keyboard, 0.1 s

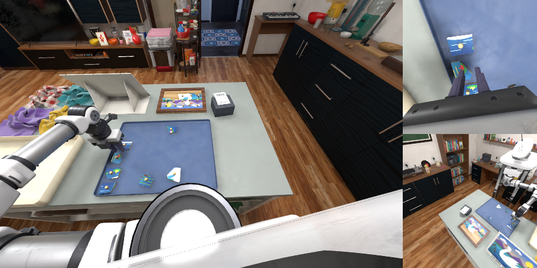R -387 543 320, 0 100 1, 100 -1 7, 24. Base. Camera 610, 0 80 60, 100 0 0

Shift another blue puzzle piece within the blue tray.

> a6 f3 s4
